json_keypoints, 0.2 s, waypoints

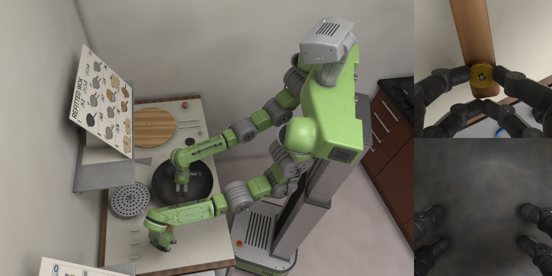R 498 152 31, 1 0 -100, -25 97 0, 70, tips 19 -43 147, 18 43 147, -18 43 147, -18 -43 147. L 467 472 100, 0 0 -100, -99 12 0, 17, tips 19 15 146, 18 -18 146, -18 -5 145, -18 5 145. Base. Camera 200 825 1327, 16 -61 -78, -96 -29 2
{"right": {"points": [497.2, 151.4, 150.8, 509.5, 108.2, 30.7, 486.8, 195.4, 30.9], "thumb": [18.9, -43.2, 146.5], "index": [18.4, 42.9, 146.8], "middle": [-18.4, 43.0, 147.0], "ring": [-18.4, -42.8, 147.0]}, "left": {"points": [466.6, 471.7, 220.4, 448.6, 473.8, 100.4, 485.5, 469.4, 100.5], "thumb": [19.4, 14.6, 146.0], "index": [18.4, -18.5, 145.9], "middle": [-18.4, -4.7, 145.1], "ring": [-18.4, 4.8, 144.9]}, "base": [0.0, 0.0, 0.000]}

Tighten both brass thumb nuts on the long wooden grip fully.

{"right": {"points": [495.7, 148.5, 136.6, 504.6, 111.9, 16.5, 485.3, 185.5, 16.7], "thumb": [17.9, -42.5, 146.5], "index": [18.4, 37.7, 147.4], "middle": [-18.4, 43.3, 146.5], "ring": [-18.4, -34.4, 147.6]}, "left": {"points": [469.5, 472.3, 218.4, 459.0, 474.1, 98.5, 479.0, 470.2, 98.4], "thumb": [18.4, -11.3, 132.4], "index": [22.4, 18.0, 125.8], "middle": [-18.4, 28.0, 122.2], "ring": [-18.4, -27.9, 122.2]}, "base": [-0.1, 0.2, 0.000]}
